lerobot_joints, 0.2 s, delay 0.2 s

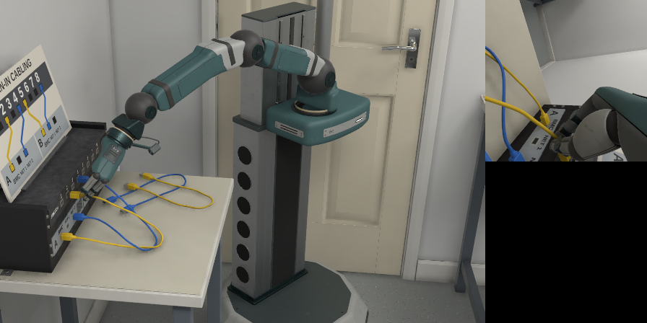R joints 89 58 49 23 -51, 59 -815 129, -46 -38 -80, 64 -77 0, 0, tips 17 39 125, 19 51 126, 6 44 70. Torso joints 595. Base. Camera 1360 -1618 949, -63 64 -44, 71 71 1
{"j1.pos": 88.9, "j2.pos": 58.1, "j3.pos": 49.3, "j4.pos": 22.6, "j5.pos": -51.2, "grip.pos": 0, "thumb_x.pos": 17.0, "thumb_y.pos": 38.9, "thumb_z.pos": 125.3, "index_x.pos": 19.1, "index_y.pos": 51.1, "index_z.pos": 125.8, "middle_x.pos": 6.5, "middle_y.pos": 43.8, "middle_z.pos": 70.4, "t1.pos": 595.4, "forward.pos": 0.0, "left.pos": 0.0, "turn_left.pos": 0.0}

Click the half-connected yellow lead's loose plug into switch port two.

{"j1.pos": 89.1, "j2.pos": 58.7, "j3.pos": 48.0, "j4.pos": 23.4, "j5.pos": -51.4, "grip.pos": 0, "thumb_x.pos": 16.6, "thumb_y.pos": 54.2, "thumb_z.pos": 119.8, "index_x.pos": 19.4, "index_y.pos": 37.4, "index_z.pos": 120.3, "middle_x.pos": 6.5, "middle_y.pos": 43.9, "middle_z.pos": 66.4, "t1.pos": 595.4, "forward.pos": 0.0, "left.pos": 0.0, "turn_left.pos": 0.0}
